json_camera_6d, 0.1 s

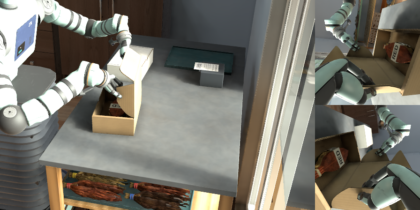R -138 -39 1626, 55 69 48, 9 -62 78, 0, tips 14 31 103, 17 40 104, 3 42 103. L -103 -161 1834, 50 83 23, 19 -37 91, 0, tips 11 -31 103, 17 -39 104, 4 -48 103. Base. Camera 982, 4 -86 -51
{"right": {"position": [-0.138, -0.039, 1.626], "rotation": [-0.833, 0.379, 0.404, 0.094, -0.621, 0.778], "gripper": 0.000, "thumb": [0.014, 0.031, 0.103], "index": [0.017, 0.040, 0.104], "middle": [0.003, 0.042, 0.103]}, "left": {"position": [-0.103, -0.161, 1.834], "rotation": [-0.843, 0.414, 0.342, 0.188, -0.369, 0.910], "gripper": 0.000, "thumb": [0.011, -0.031, 0.103], "index": [0.017, -0.039, 0.104], "middle": [0.004, -0.048, 0.103]}, "base": [0.000, 0.000, 0.000]}

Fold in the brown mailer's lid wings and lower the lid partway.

{"right": {"position": [-0.137, -0.044, 1.634], "rotation": [-0.798, 0.322, 0.509, 0.243, -0.602, 0.761], "gripper": 0.000, "thumb": [0.017, 0.058, 0.089], "index": [0.015, 0.019, 0.091], "middle": [0.004, 0.039, 0.101]}, "left": {"position": [-0.104, -0.156, 1.826], "rotation": [-0.843, 0.484, 0.233, 0.034, -0.384, 0.923], "gripper": 0.000, "thumb": [0.017, -0.059, 0.089], "index": [0.015, -0.021, 0.093], "middle": [0.004, -0.042, 0.100]}, "base": [0.000, 0.000, 0.000]}
